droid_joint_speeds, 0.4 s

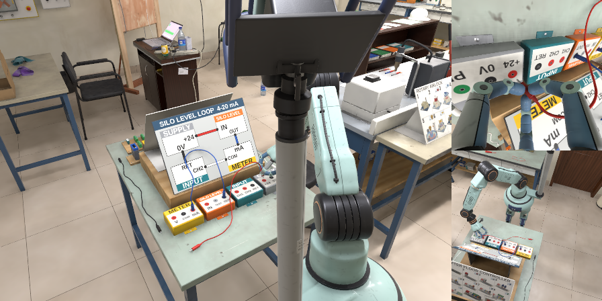R joints 31 42 99 53 50 -132, 493 -150 86, 26 50 -83, 42 71 56, 10, tips 0 -12 132, 11 5 132, -13 6 132. Torso joints 290. Base. Camera -372 534 907, 73 -42 -54, -52 -86 -2

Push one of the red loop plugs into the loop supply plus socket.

[0.01, 0.02, 0.00, 0.01, -0.01, -0.03, 1.00, 0.000, 0.000, 0.000, 0.000, 0.000, 0.000, 0.000, 0.000, 0.000, 0.000, 0.000, 0.000, 0.000]
